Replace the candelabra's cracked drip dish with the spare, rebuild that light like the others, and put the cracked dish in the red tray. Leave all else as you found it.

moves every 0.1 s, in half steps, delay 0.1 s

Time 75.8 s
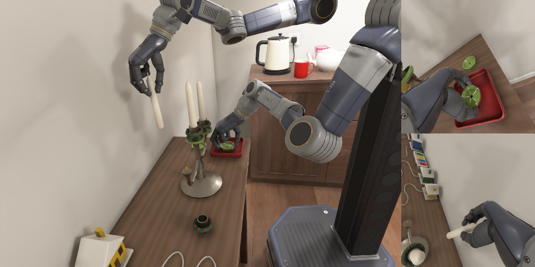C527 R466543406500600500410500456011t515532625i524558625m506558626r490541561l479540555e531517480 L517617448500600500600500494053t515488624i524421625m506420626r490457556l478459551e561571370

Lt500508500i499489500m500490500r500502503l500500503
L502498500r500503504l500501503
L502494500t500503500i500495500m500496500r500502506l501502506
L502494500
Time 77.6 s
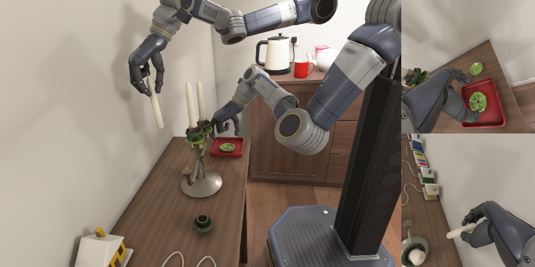C527 R466543406500600500410500456011t515532625i524558625m506558626r490541561l479540555e531517480 L515606451500600500600500508072t514496624i524410626m506409626r490460566l479461559e556568376

L457490518500468500500
L450500514500466500500
L446508513500466500500
L442514514500468502500e481466553
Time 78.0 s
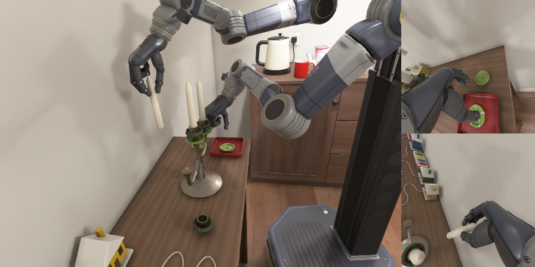C527 R466543406500600500410500456011t515532625i524558625m506558626r490541561l479540555e531517480 L506603455500600500594500533072t514496624i524410626m506409626r490460566l479461559e550563388

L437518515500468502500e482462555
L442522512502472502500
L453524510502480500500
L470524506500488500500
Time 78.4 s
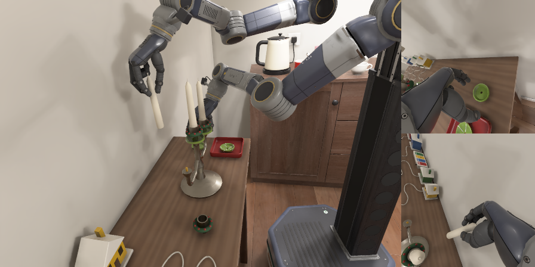C527 R466543406500600500410500456011t515532625i524558625m506558626r490541561l479540555e531517480 L492607458500600500584500554072t514496624i524410626m506409626r490460566l479461559e547555400

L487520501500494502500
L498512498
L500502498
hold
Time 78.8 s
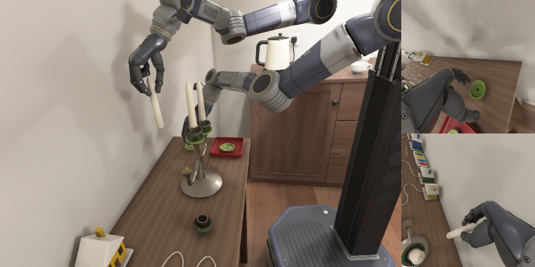C527 R466543407500600500410500456011t515532625i524558625m506558626r490541561l479540555e531517480 L488612459500600500580500559072t514496624i524410626m506409626r490460566l479461559e547553405

hold
L492496498500506500500
L482492496500512500500
L474492497500520500500
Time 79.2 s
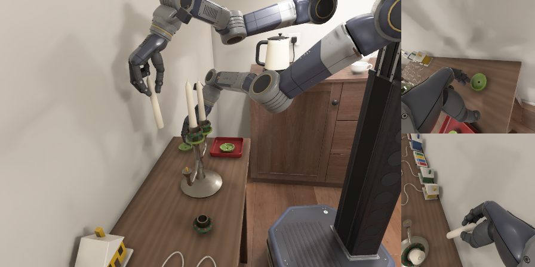C527 R466543406500600500410500456011t515532625i524558625m506558626r490541561l479540555e531517480 L487612459500600500582500558072t514496624i524410626m506409626r490460566l479461559e547553405

L470494498500528500500
L468496497500532500500
L468500497500530500500
L474504499500524500500
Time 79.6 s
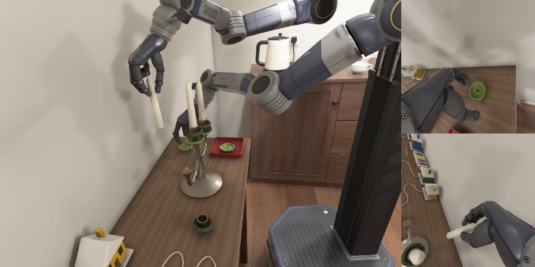C527 R466543406500600500410500456011t515532625i524558625m506558626r490541561l479540555e531517480 L480611458500600500591500541072t514496624i524410626m506409626r490460566l479461559e545553401

L480506500502516502500
L490504498502508502500
L498500498
hold
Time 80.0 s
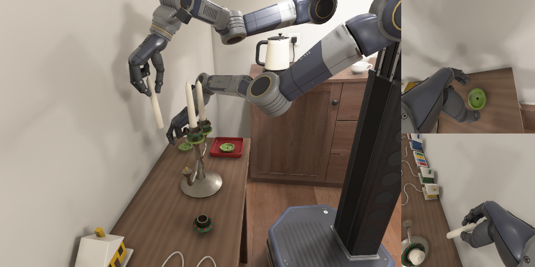C527 R466543406500600500410500456011t515532625i524558625m506558626r490541561l479540555e531517480 L475612458500600500596500528072t514496624i524410626m506409626r490460566l479461559e544553399

hold
L504508501
L504520501500500498500
L504526501
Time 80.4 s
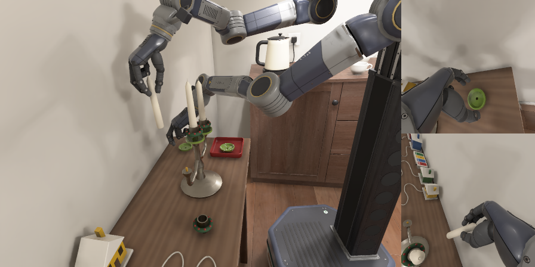C527 R466543406500600500410500456011t515532625i524558625m506558626r490541561l479540555e531517480 L475613458500600500596500528072t514496624i524410626m506409626r490460566l479461559e544553399

L504526501
L504524501
L502518498
L502508498
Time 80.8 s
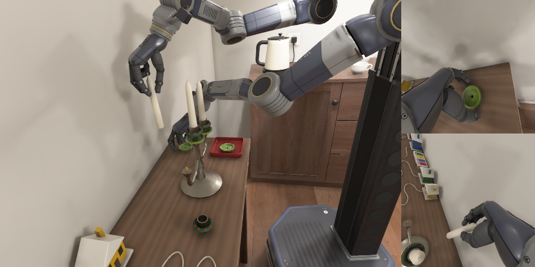C527 R466543406500600500410500456011t515532625i524558625m506558626r490541561l479540555e531517480 L475619458501600500596499528072t514496624i524410626m506409626r490460566l479461559e545553401

hold
hold
Lt501492500i500508500m500508500
Lt501498500i499500500m500501500
Lt501493500i499502500m500503499r500500499l500500499
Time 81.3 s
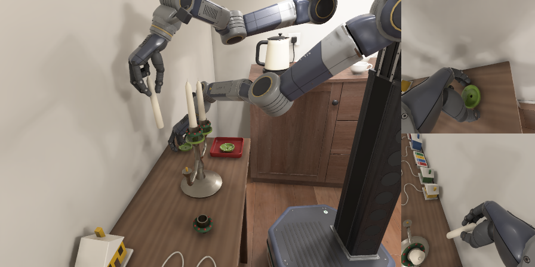C527 R466543406500600500410500456011t515532625i524558625m506558626r490541561l479540555e531517480 L475620458501600500596499528064t515493624i524414626m506413626r490460566l479461559e546554402

Lt500496500i500504500m500505500r500500501l500501500
Li500508500m500505500
Lt500496500i500504500m500505500r500500501
Lt500501500i500499500m500501500
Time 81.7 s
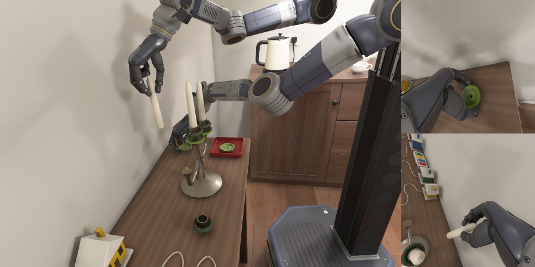C527 R466543406500600500410500456011t515532625i524558625m506558626r490541561l479540555e531517480 L475620458501600500596499528055t515488624i523418626m506418625r490460566l479461559e546554402

Lt500496500i500501500m500503500r500500499l500499500
Lt500491499i500504499m500505499r500500497l500499498
Lt500488499i500506499m500506499l501500497
Lr500500497l501500497
Lt500490499i500505500m500507499r500500497l501500497
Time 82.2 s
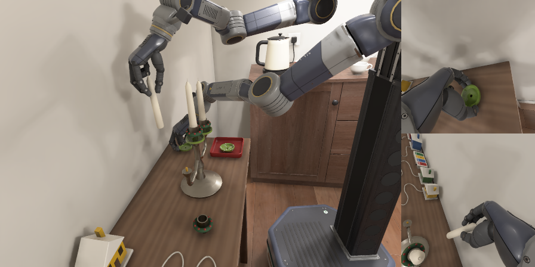C527 R466543406500600500410500456011t515532625i524558625m506558626r490541561l479540555e531517480 L475620458501600500596499528050t515485624i524420625m506419625r490460564l479461558e546554402

Lt500492499i500504500m500506499r500500497
Lt500493499i500503500m500505499r500500497l500500498
Lt500495500i499502500m500504500r500500497l500500498
L502492498t500497500i499501500m500503500r499499498l500499499
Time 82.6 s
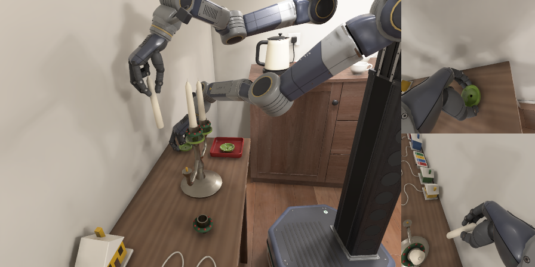C527 R466543406500600500410500456011t515532625i524558625m506558626r490541561l479540555e531517480 L475620458501600500596499528050t515485624i524421625m506420625r491460561l479461555e546554402

L502482498r499498500l500499500
L509472498t500497500i501500500m500502499r500499502l500500502e492494488
L523468499e492498482
L543468499t501493499i500502500m500504499r500500502
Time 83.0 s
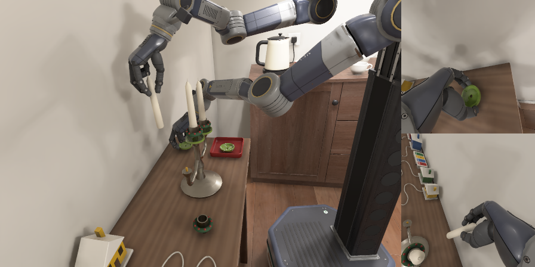C527 R466543406500600500410500456011t515532625i524558625m506558626r490541561l479540555e531517480 L476617458501600500596499528051t515486625i523420625m506420626r490459560l479460554e545553400

L564468497t501488499i499505500m500507499r500500499l500500499
L579466494500502500500r500500497l500499498
L592468489500504500500t501488499i499506500m500508499
L600468482500504500500i499505499r500499497l500499498
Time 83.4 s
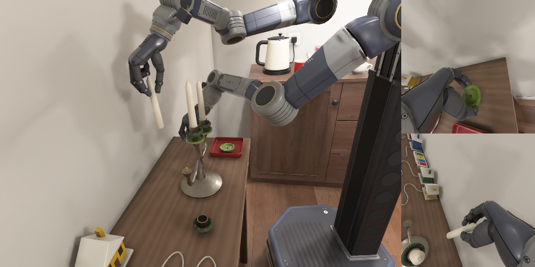C527 R466543406500600500410500456011t515532625i524558625m506558626r490541561l479540555e531517480 L488609458500600500596500528050t516485625i524421626m506420625r490459560l478460554e547558392

L599468476498504500500l500499498e522530462
L595468467498506500500e523526460
L592470454498506498500r499499499e530528453
L580470439498506498500e536528446
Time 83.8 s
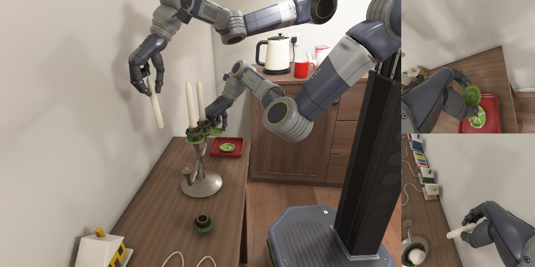C527 R466543406500600500410500456011t515532625i524558625m506558626r490541561l479540555e531517480 L510602453499600500597500524049t516486625i523421625m506421625r490458557l478459552e553565383

L565468426498506500500e540528437
L547470414498508500500e546524428
L529472404498508498500e550520421
L511472398498508500500t499488498r500499499l500500499e552512417
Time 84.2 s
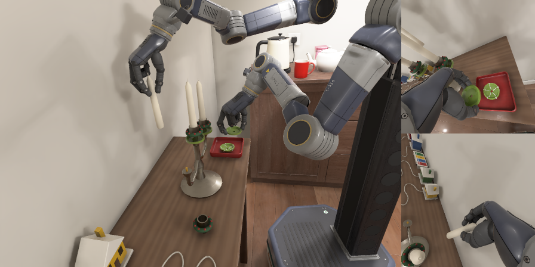C527 R466543406500600500410500456011t515532625i524558625m506558626r490541561l479540555e531517480 L524596437500600500598500519049t516486625i523421625m506421625r490457557l478458552e562572370

L497474397498510500500e555502416
L487476399498510500500e552492417
L480476400498510500500e548486420
L472478402500510500500e544480426
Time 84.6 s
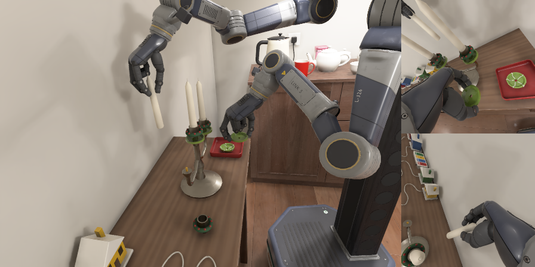C527 R466543406500600500410500456011t515532625i524558625m506558626r490541561l479540555e531517480 L524590415500600500599500512049t515485624i523421625m506421626r490457556l478458551e575572351

L465478405500508500500e541474433
L458476407498508500500
L449476412498510500500
L441476420500510500500
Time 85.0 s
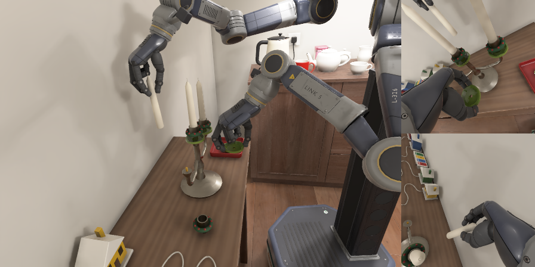C527 R466543406500600500410500456011t515532625i524558625m506558626r490541561l479540555e531517480 L517585393500600500600500505049t515486624i523421625m506421626r490457556l478458551e584567336

L431474430500508500500
L421474447500506502500e463458472
L415476466500506502500
L419484485500506500500
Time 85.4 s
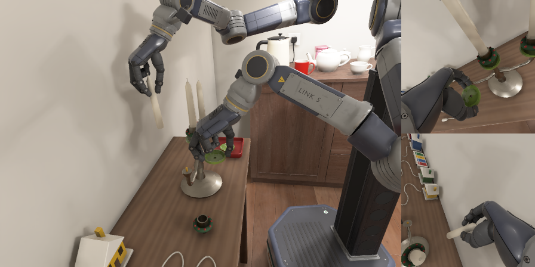C527 R466543406500600500410500456011t515532625i524558625m506558626r490541561l479540555e531517480 L502580377501600500600499498049t515486624i523421625m506421626r490457556l478458551e582559329

L432494502500504500500
L453504508500502502500
L478514508500502502500
L495514505
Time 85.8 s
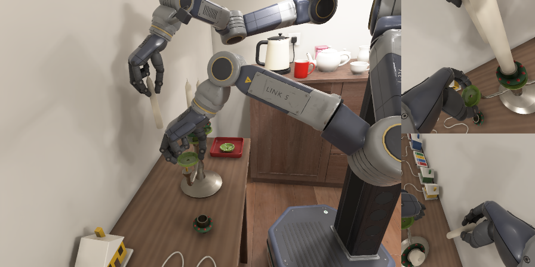C527 R466543406500600500410500456011t515532625i524558625m506558626r490541561l479540555e531517480 L486579376501600500600499495049t515485624i523421625m506421626r490457556l478458551e571554329

hold
L503502503500500502500
hold
hold
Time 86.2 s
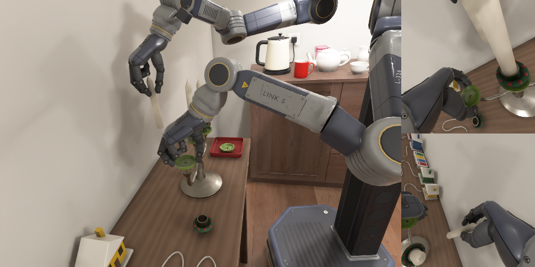C527 R466543406500600500410500456011t515532625i524558625m506558626r490541561l479540555e531517480 L485581376500600500600500494049t515486624i523421625m506421626r490457556l478458551e571555330

hold
Lt501488499
L503496503
hold
hold
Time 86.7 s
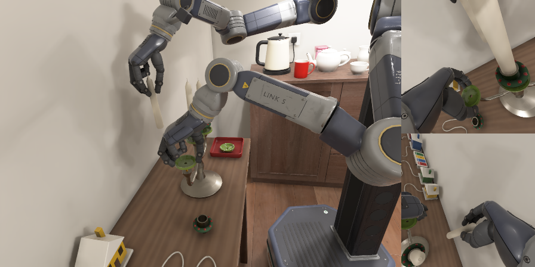C527 R466543406500600500410500456011t515532625i524558625m506558626r490541561l479540555e531517480 L485581376500600500600500494050t515486624i523421625m506421626r490457556l478458551e571555330

L502498502
hold
L502500502t501491499i500503500m500505499
L502510502t500497500i500501500m500502500
L503520503t500501500i500499500m500499500e504504501
L504518501
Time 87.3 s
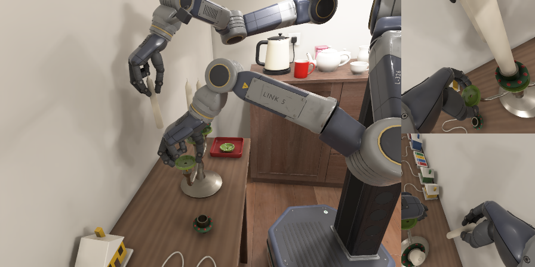C527 R466543406500600500410500456011t515532625i524558625m506558626r490541561l479540555e531517480 L485582376500600500600500494050t516486625i524421625m506420626r490457556l478458551e571556330

L502514500
L502512500t500499500i500501500m500501500
L502510502t500504500i500496500m500496500
Lt500511500i500490500m500488500r500502504l501501504
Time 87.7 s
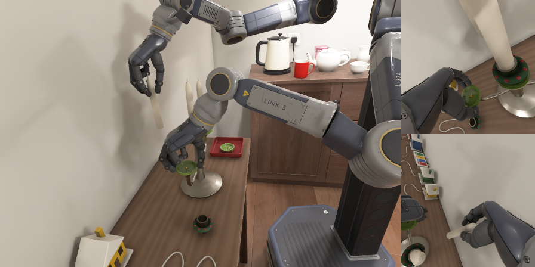C527 R466543406500600500410500456011t515532625i524558625m506558626r490541561l479540555e531517480 L485586376500600500600500494053t516487625i524420625m506419626r490457556l478458551e573557330

L503496503m500490500r500501503l500501503
L504492501t500506500m500495500r500502506l501502505
L502492500t500501500r500501504l500501503
Lr500500504l500500503
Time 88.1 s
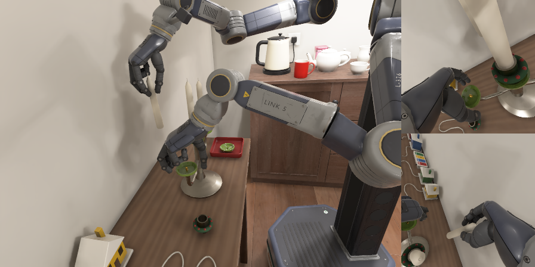C527 R466543406500600500410500456011t515532625i524558625m506558626r490541561l479540555e531517480 L485586376500600500600500494073t515497625i524411625m506409626r490458560l478460554e573557331

Lr500500502l500500503
Lr500500502l501500502
Lr500500502
L502496502r500500502l501500501
L503488503r500501501
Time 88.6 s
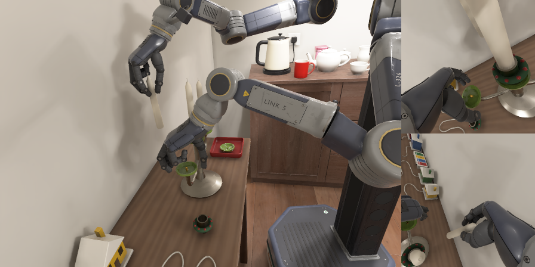C527 R466543406500600500410500456011t515532625i524558625m506558626r490541561l479540555e531517480 L485585376500600500600500494072t515497625i524410625m506409626r490459565l478460558e573557330

L504478501r500501501
L502474498
L501474494t500497500i500505500m500504500
L501480478t500489500i500513500m500512500
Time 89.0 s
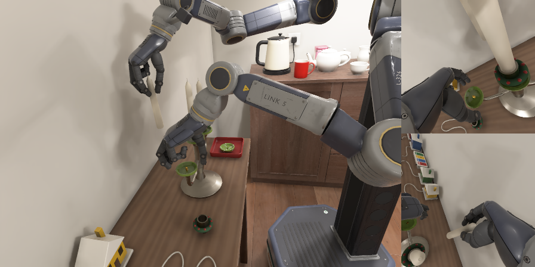C527 R466543406500600500410500456011t515532625i524558625m506558626r490541561l479540555e531517480 L485582376500600500600500494072t515497625i524410625m506409626r490460566l479461559e572555330

L499490459m500512500
L497502448t499490499i500512500m500512499e520494484
L499514445t500490499i500505500m500506499e526498485
L508534455t500492500i500505500m500506500e534512493
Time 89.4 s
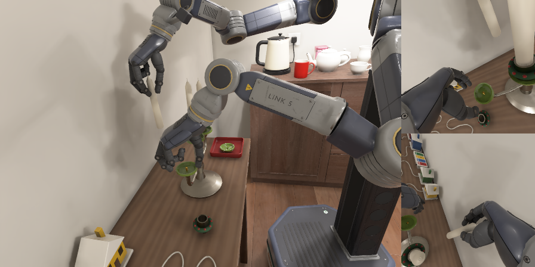C527 R466543406500600500410500456011t515532625i524558625m506558626r490541561l479540555e531517480 L485580368500600500600500494048t515486624i524424625m506422626r490460566l479461559e574554327

L517550467t500497500i500502500
L528562475t500498500
L533568480t500498500i500502500m500502500
L530560486i500501500m500501500
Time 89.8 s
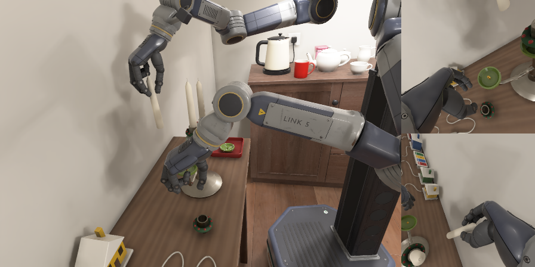C527 R466543406500600500410500456011t515532625i524558625m506558626r490541561l479540555e531517480 L488590359500600500600500494036t515479624i524428625m506428626r490460566l479461559e584559327

L523550488t500497500i500502500m500502499
L513538495t499500500i500499500m500499500
L506526499m500499500e508504502
L504514501t500501500
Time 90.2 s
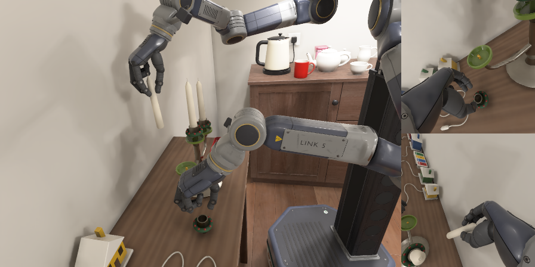C527 R466543406500600500410500456011t515532625i524558625m506558626r490541561l479540555e531517480 L492602356500600500600500494032t515477624i524430625m506430625r490460566l479461559e592565331

hold
hold
hold
L502506502
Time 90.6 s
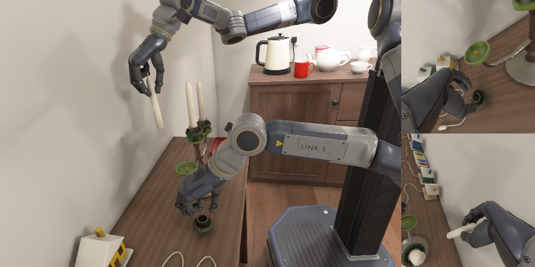C527 R466543406500600500410500456011t515532625i524558625m506558626r490541561l479540555e531517480 L493604356500600500600500494034t515478624i524429625m506428625r490460566l479461559e593565331

L501518504500502500500
L501524504
L502526502
L502522502
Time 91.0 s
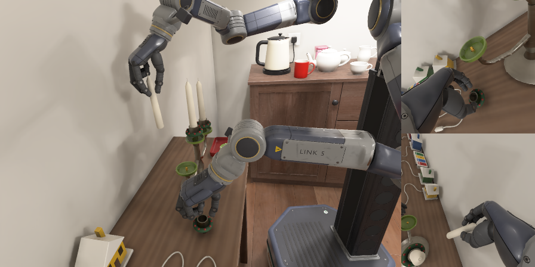C527 R466543406500600500410500456011t515532625i524558625m506558626r490541561l479540555e531517480 L492608357500600500600500493034t515478624i524429625m506428625r490460566l479461559e593566332

L502516502
L502508502
hold
hold
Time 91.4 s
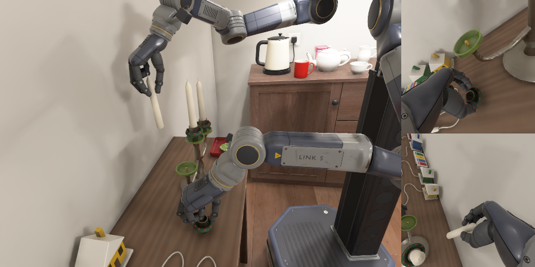C527 R466543406500600500410500456011t515532625i524558625m506558626r490541561l479540555e531517480 L492612357500600500600500493034t515478624i524429625m506428625r490460566l479461559e594567333

Lt500496500i500504500m500504500
Lt500490500i500510500m500505500
Lt500496500i500505500m500505500
Lt500496500i500505500m500505500
Lt500501500i500501500m500505500
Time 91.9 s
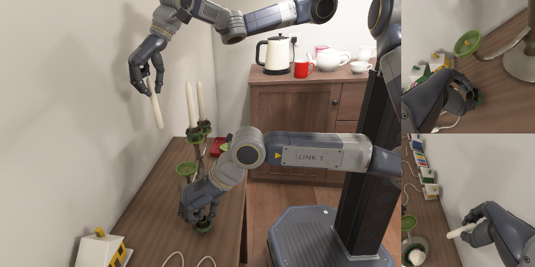C527 R466543406500600500410500456011t515532625i524558625m506558626r490541561l479540555e531517480 L492612357500600500600500493024t515473624i524435626m506433625r490460566l479461559e594567333

Lt500497499i500502499m500501499
Lt501492498i499503499m500501499r500500498l500500499
Lt501487497i499505499m500502498r500500497l500500497
Li499505499m500504498r500500497
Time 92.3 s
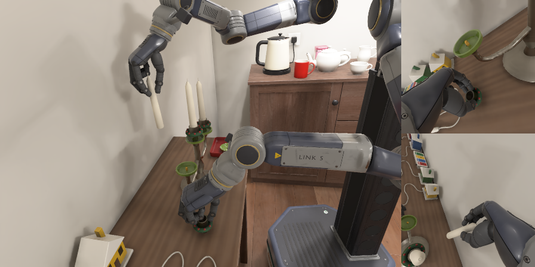C527 R466543406500600500410500456011t515532625i524558625m506558626r490541561l479540555e531517480 L492612357500600500600500493022t515472624i524436625m506434625r490460565l479461559e594567333

Lt501491498r500500497l501499497
Lt500494499m500504499r500500497
Lr500500497l501499498
Lr500500497l500500498
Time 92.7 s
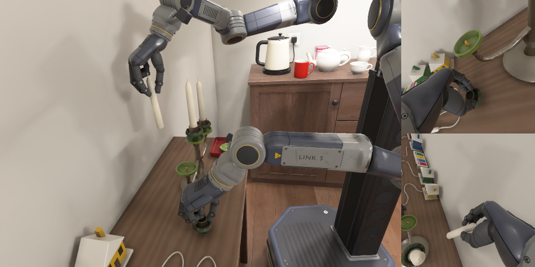C527 R466543406500600500410500456011t515532625i524558625m506558626r490541561l479540555e531517480 L492612357500600500600500493021t515471624i524436625m506434625r490460561l479460555e594567333

L504496501t501492498i500504499l500500498
L504488501r500499498l500500498
L502476502
L500464500
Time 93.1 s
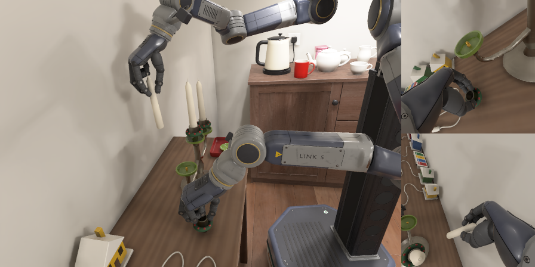C527 R466543406500600500410500456011t515532625i524558625m506558626r490541561l479540555e531517480 L492610357500600500600500493021t515472624i524437625m506434625r490459558l479459552e594567333

L500456500r500499499l500499499
L500442500t501491498i499504499
L498430500t501490498i499505499m500504499r500499499e477470475
L496416501t501489497i499505498m500505498r499499499e468462469
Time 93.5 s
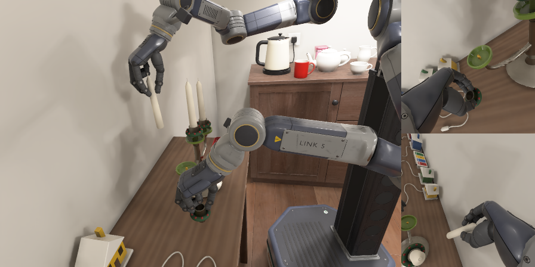C527 R466543406500600500410500456011t515532625i524558625m506558626r490541561l479540555e531517480 L492599356500600500600500493021t515471624i524437625m506434625r490458557l478459551e592564331

L493406503i499506498e461458471
L490404510e454456476
L488408518r500499499e449454481
L487426532e449460491
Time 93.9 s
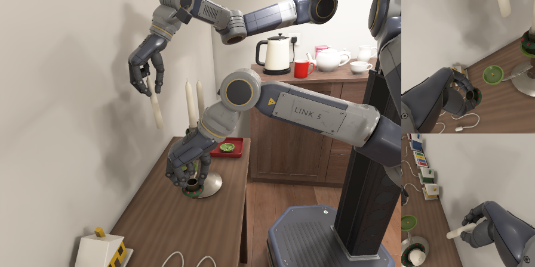C527 R466543406500600500410500456011t515532625i524558625m506558626r490541561l479540555e531517480 L490580357500600500600500493020t515471624i524437625m506435625r490458557l478458551e584556324

L486444546e447468501
L488462559e447478509
L488478567e449484518
L493494562e461494520
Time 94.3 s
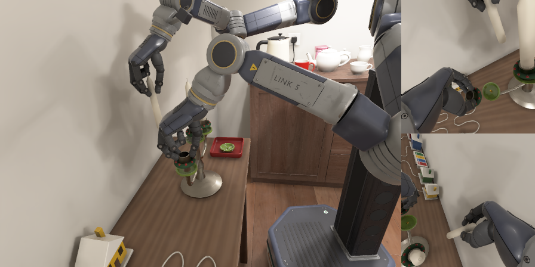C527 R466543406500600500410500456011t515532625i524558625m506558626r490541561l479540555e531517480 L486569368500600500600500493020t515471624i524437625m506435625r490457556l478458551e573548324

L498506547e476502517
L502516527e492508510
L504520511
L503512503
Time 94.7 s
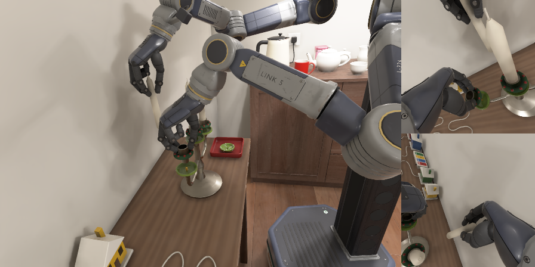C527 R466543406500600500410500456011t515532625i524558625m506558626r490541561l479540555e531517480 L485571376500600500600500493020t515471624i524437625m506435625r490457556l478458551e567548327

hold
hold
L502504502
L502508502500498500500
L502508500
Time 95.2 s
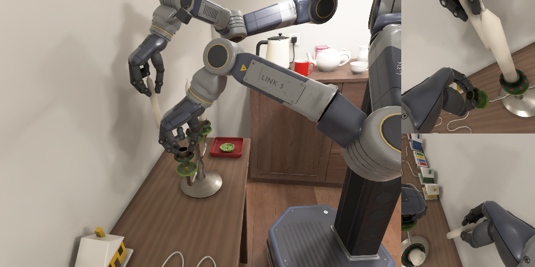C527 R466543406500600500410500456011t515532625i524558625m506558626r490541561l479540555e531517480 L485573376500600500600500493020t515471624i524437625m506435625r490457556l478458551e568550328

L502508500
L502506500
L502504502
L502504502
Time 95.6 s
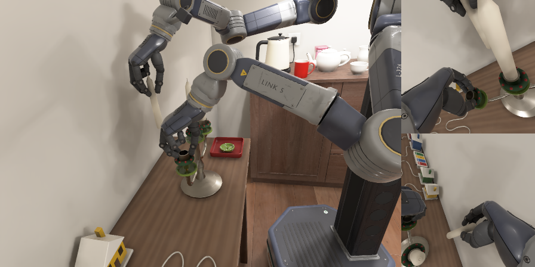C527 R466543406500600500410500456011t515532625i524558625m506558626r490541561l479540555e531517480 L485575376500600500600500494020t515471624i524437625m506435625r490457556l478458551e569551328

L503504503
hold
hold
hold
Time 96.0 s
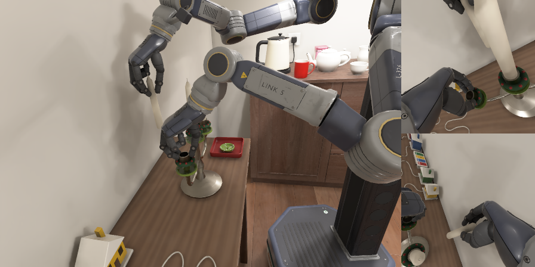C527 R466543406500600500410500456011t515532625i524558625m506558626r490541561l479540555e531517480 L485576376500600500600500494020t515471624i524437625m506435625r490457556l478458551e569551328

L502500502
L502502502500506500500
L502500500500540500500
L502500500500574500500
L502500500500588500500
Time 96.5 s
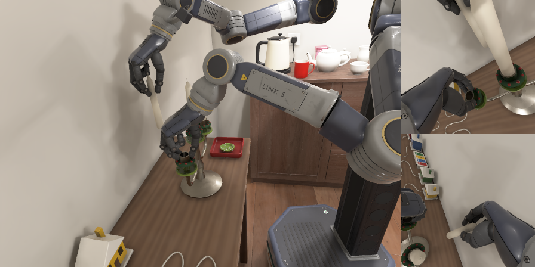C527 R466543406500600500410500456011t515532625i524558625m506558626r490541561l479540555e531517480 L485576376501600500598499481020t515471624i524437625m506435625r490457556l478458551e570551327

L502500500500590500500
L502500502502592500500
L502500502502592500500e453468510
L502500502500592500500
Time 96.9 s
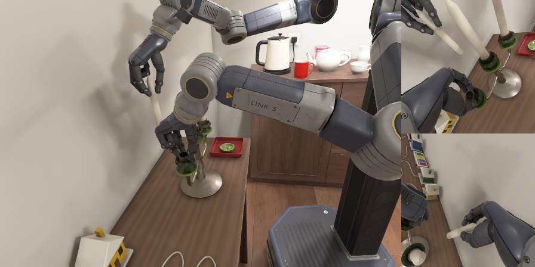C527 R466543406500600500410500456011t515532625i524558625m506558626r490541561l479540555e531517480 L485576376501600500564499424020t516472624i524437625m506435625r490457556l478458551e568546325

L500498502500592500500i499505499m500503500
L502500502500594500500
L501500504500594500500
L501500504500592500500e424446561
